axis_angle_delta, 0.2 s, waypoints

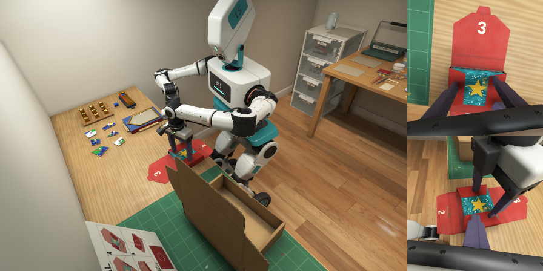R 416 84 906, 12 62 -77, 99 -16 3, 0. L 448 153 888, 0 0 -100, 42 -91 0, 90. Base. Camera 670 909 1683, -31 -68 -66, -88 47 -7

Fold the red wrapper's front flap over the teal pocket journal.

right position: -3.8 -0.6 -0.1; rotation: -0.48 -0.48 0.73 7.5; gripper: 0.0
left position: 0.0 0.1 -0.6; gripper: 9.3
